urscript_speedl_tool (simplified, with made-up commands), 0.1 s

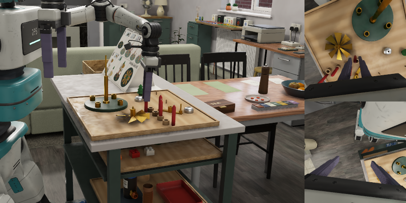R -268 234 1068, 0 100 0, 4 0 100, 128. L -12 420 1434, -5 100 -1, -17 0 99, 27. Camera 1357, 1 29 96, 100 -3 0

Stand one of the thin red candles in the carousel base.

right: speedl(in_tool([0.000, 0.000, 0.000, 0.00, 0.00, 0.00]), a=5)
right: rq_move(0)
left: speedl(in_tool([0.000, 0.000, 0.000, 0.00, 0.00, 0.00]), a=5)
left: rq_move(255)
